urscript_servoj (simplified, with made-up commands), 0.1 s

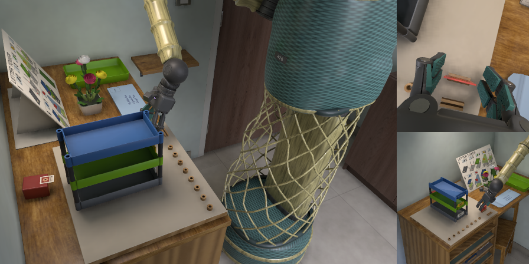R joints 112 32 47 121 60 57 105, 693 -97 67, 44 -3 -90, -8 -100 0, 72. Torso joints 776. Base. Camera 1110 805 838, -46 -64 -62, -85 52 8
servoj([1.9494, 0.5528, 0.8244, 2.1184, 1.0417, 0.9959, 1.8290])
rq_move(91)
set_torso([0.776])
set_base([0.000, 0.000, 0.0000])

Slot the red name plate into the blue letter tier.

servoj([1.9498, 0.5524, 0.8242, 2.1184, 1.0431, 0.9962, 1.8282])
rq_move(129)
set_base([0.000, 0.000, -0.0003])
